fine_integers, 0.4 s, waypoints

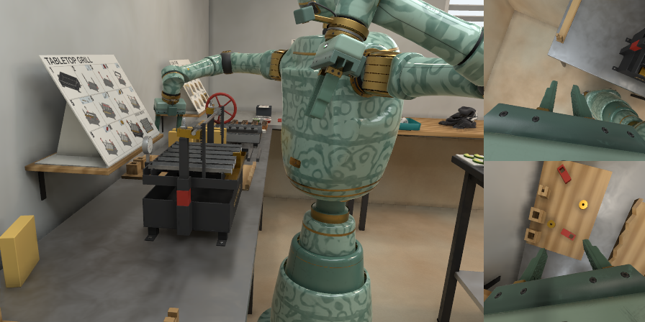R 422 -491 190, 3 -29 -96, -100 1 -4, 70. L 400 431 391, 37 0 -93, -32 -94 -13, 28. Base. Camera 798 988 484, -41 -87 -27, -91 42 3
42205,-49116,18969,20572,-20983,3480,6967,40005,43081,39130,-29728,5349,-5733,2778,0,0,0

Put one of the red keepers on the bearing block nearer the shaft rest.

42438,-50233,11621,15240,-24780,2398,7036,40000,43081,39122,-29731,5350,-5730,2778,-4,-15,1
